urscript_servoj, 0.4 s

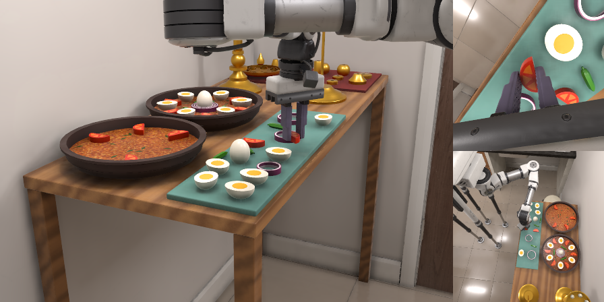R joints -44 92 100 136 -83 -82 -61, 547 -131 54, 1 0 -100, 52 85 1, 21. Torso joints 669. Base. Camera 75 839 411, 52 -78 -35, -84 -54 -2
servoj([-0.7675, 1.5985, 1.7500, 2.3693, -1.4555, -1.4308, -1.0609])
rq_move(205)
set_torso([0.669])
set_base([0.000, 0.000, 0.0000])

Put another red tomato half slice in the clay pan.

servoj([-0.9032, 1.6319, 1.6536, 2.2674, -1.5579, -1.4721, -1.0142])
rq_move(208)
set_torso([0.677])
